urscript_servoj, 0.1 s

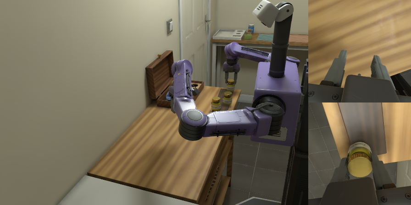R joints 115 120 77 124 -47 -132 -35, 290 -517 878, 0 0 -100, 100 -5 0, 43. L joints 94 37 104 109 -46 -119 76, 464 72 972, 13 -10 -99, -61 -80 0, 49. Torso joints 648. Base. Camera 103 1284 1642, 33 -83 -45, -94 -34 -7
servoj([2.0065, 2.0965, 1.3459, 2.1586, -0.8278, -2.2959, -0.6047]) # right
rq_move(139) # right
servoj([1.6491, 0.6372, 1.8111, 1.9010, -0.8111, -2.0780, 1.3262]) # left
rq_move(122) # left
set_torso([0.648])
set_base([0.000, 0.000, 0.0000])

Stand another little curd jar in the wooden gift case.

servoj([1.9714, 2.0746, 1.4272, 2.1560, -0.7430, -2.3496, -0.5546]) # right
rq_move(163) # right
servoj([1.6489, 0.6389, 1.8115, 1.9023, -0.8106, -2.0779, 1.3257]) # left
set_base([0.000, 0.000, 0.0004])
